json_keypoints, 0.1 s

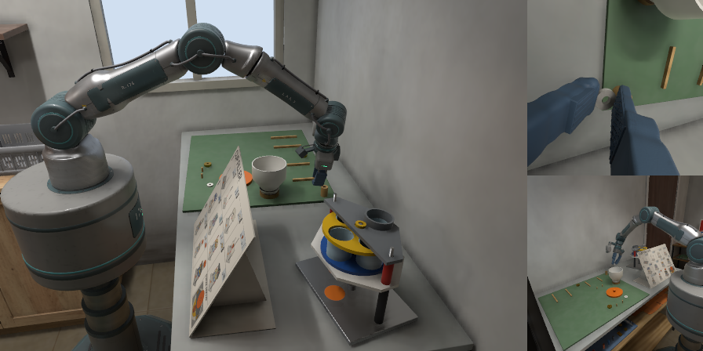R 728 25 123, 1 40 -92, 23 89 39, 18. Base. Camera 409 -1023 733, 12 86 -49, 99 -14 -1
{"arm": {"points": [726.7, -23.2, 233.1, 723.9, 8.0, 115.7, 732.6, 41.8, 130.6]}, "base": [0.0, 0.0, 0.000]}

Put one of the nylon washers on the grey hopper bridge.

{"arm": {"points": [708.9, -77.9, 270.7, 714.3, -45.5, 154.0, 729.5, -17.6, 167.6]}}
